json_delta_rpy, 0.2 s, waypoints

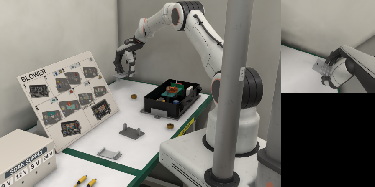R 896 -99 91, 3 0 -100, 98 18 3, 52, tips 22 29 177, 34 103 178, 9 103 178, -14 60 81, -31 59 73. Camera -547 704 632, 79 -49 -37, -53 -85 0

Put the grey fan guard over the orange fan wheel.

{"arm": {"position": {"x": -45.6, "y": -23.0, "z": 34.1}, "rotation": {"roll": 0.2, "pitch": 0.5, "yaw": 3.5}, "grip": 0.27, "thumb": {"thumb_x": 0.6, "thumb_y": 7.1, "thumb_z": -1.0}, "index": {"index_x": -0.6, "index_y": -3.9, "index_z": -1.0}, "middle": {"middle_x": -0.1, "middle_y": -3.8, "middle_z": -1.0}, "ring": {"ring_x": -0.3, "ring_y": 0.4, "ring_z": -0.4}, "little": {"little_x": 1.0, "little_y": 0.0, "little_z": 0.5}}}
